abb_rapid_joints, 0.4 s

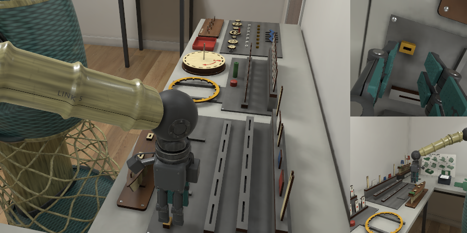R joints 132 39 40 108 -63 -64 30, 716 -227 54, -1 0 -100, -31 95 1, 39. Torso joints 486. Base. Camera 960 -615 591, -43 71 -56, 86 52 -1
MoveAbsJ [131.8,39.0,39.9,107.7,-63.0,-63.5,30.0], vmax, fine, tool0;
g_MoveTo 39.4;
Set_torso [485.7];
Set_base [0.0,0.0,0.0];

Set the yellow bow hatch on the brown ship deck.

MoveAbsJ [130.8,38.8,39.0,107.5,-64.1,-62.1,30.1], vmax, fine, tool0;
Set_base [0.1,0.0,0.0];
